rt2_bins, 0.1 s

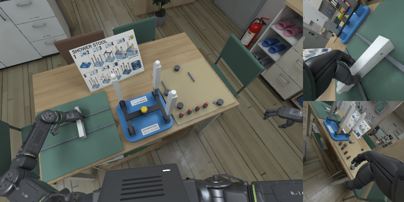R 314 -586 1042, 0 0 -100, 74 67 -1, 52, tips 12 7 104, 20 72 106, 5 72 105, -9 34 56, -18 32 50. L 511 379 786, 17 5 -98, -29 96 0, 25, tips 13 -20 105, 20 -57 105, 6 -57 106, -8 -34 55, -18 -33 50. Base. Camera 131 -10 1683, 46 -6 -88, -10 -99 2

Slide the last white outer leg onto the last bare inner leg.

0 128 128 128 128 128 128 91 128 128 128 128 128 128 128 128 128 128 128 128 128 128 128 128 128 128 128 128 128 230 129 121 126 128 131 127 128 131 127 128 128 127 128 128 127 128 128 128
